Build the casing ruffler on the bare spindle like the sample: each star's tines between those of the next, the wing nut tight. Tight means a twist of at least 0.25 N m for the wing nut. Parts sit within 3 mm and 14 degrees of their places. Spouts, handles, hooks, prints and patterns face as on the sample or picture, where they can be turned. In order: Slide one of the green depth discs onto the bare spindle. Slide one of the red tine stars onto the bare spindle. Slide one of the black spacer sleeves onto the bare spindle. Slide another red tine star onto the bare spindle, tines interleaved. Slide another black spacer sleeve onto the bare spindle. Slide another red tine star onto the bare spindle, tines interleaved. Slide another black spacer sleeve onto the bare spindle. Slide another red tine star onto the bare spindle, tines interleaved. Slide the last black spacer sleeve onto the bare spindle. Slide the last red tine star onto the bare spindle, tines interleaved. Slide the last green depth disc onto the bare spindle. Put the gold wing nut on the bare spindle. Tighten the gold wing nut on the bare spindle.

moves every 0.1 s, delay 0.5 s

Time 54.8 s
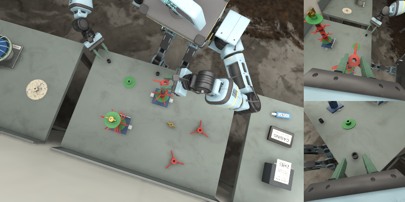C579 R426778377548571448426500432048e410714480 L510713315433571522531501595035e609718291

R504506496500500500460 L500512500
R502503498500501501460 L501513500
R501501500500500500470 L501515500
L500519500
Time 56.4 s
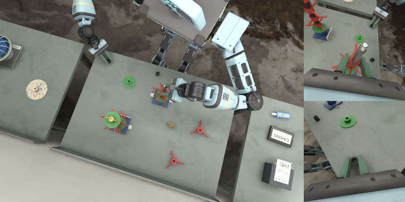C579 R430785373549570448427501432022e407717473 L510746315433571522531500595035e619733296

hold
hold
hold
hold
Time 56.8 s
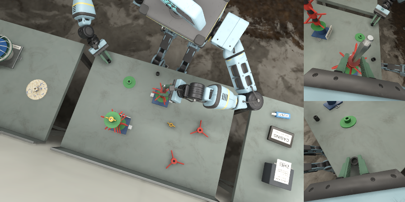C579 R430785373549570448427501432022e407717473 L510748315433571522531500595035e620734297

hold
R501492499 L504496498
R502482498 L509490497
R505472495 L516484495
R510465492 L522481494500501500500
R518461487 L528482491500502500500
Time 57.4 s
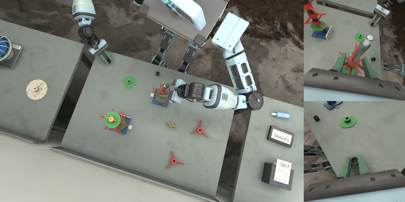C579 R430785373549570448427501432022e407717473 L510748315433571522531500595049e620734297

R525460482 L533485488501504501500
R530462478e491496479 L536493483501505501500
R532465475e490494471 L536502480500505501508
R534468474e489492467 L533508477500505500500
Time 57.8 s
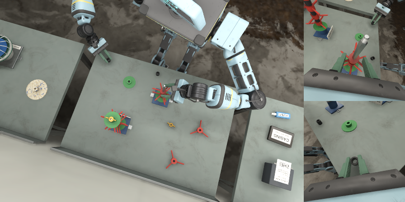C579 R433774371549570448427501432022e407716474 L516741313433571522532501595049e626730299

R535470474 L531511475500505500500
R535471473 L529513474500505500500
R536471473 L527515472500504500500
R537472473 L526517472500504499500
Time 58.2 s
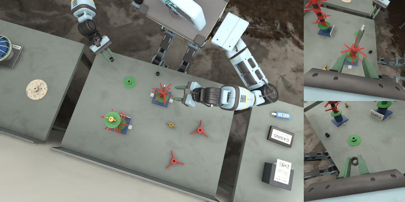C579 R445758361549571449427501432022e404714466 L531738306433570527538500593054e640724306

R537473473 L526518472500505499500
R537473474e504480451 L525519473500505500500
R538473475e509477451 L524520473500504500500
R538473475e513478451 L524520473499504499500
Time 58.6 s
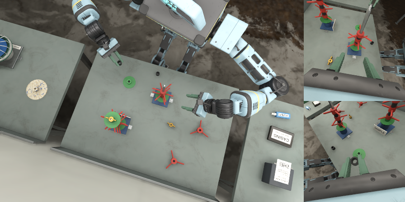C579 R458746351549571449427501432022e400710448 L542743296435569531544500590057e647722312

R539474475e515478454 L524520473499505499500
R538474475e520477455 L523521473499505499500
R539474476e522476459 L523523474500505500500
R540474476 L522524475500505500500
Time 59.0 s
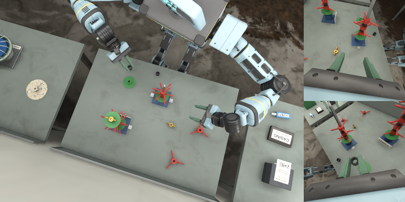C579 R474734339548571449427501432022e401702426 L553750283437569536550500587057e647723312

R539475476 L521524476499506499500
R535480478 L517524479499506499500e484509489
R531485480 L512523484500505499500
R525490484 L507520490500504499500
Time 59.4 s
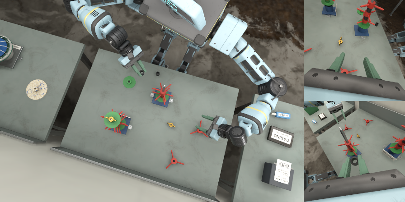C579 R491723328548571449427501432022e409692406 L563760271441570540556500583057e643728310

R519494488e516491486 L502516496499503500500
R511497493 L499510499499502500500
R506499497 L499506501
R502501498
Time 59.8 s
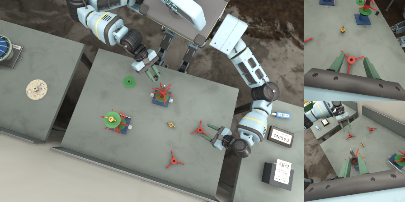C579 R507714318548571449427501432022e420685391 L571770262444570545563500578057e636732305

hold
hold
hold
R500507501 L497505502
